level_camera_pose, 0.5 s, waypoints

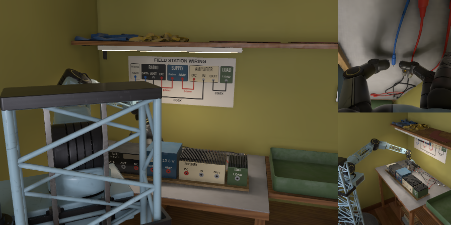R -72 617 1592, 30 95 1, 7 -4 100, 22, tips 0 -24 158, 30 123 158, 0 21 160, -30 125 156. Base. Camera 636, 0 24 97, 100 -1 0
R482654648530595501507496600022t500500500i500500500m500500500r500500500 B500500500

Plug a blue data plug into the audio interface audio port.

R482658648530595502507496600022i500502498r500501499
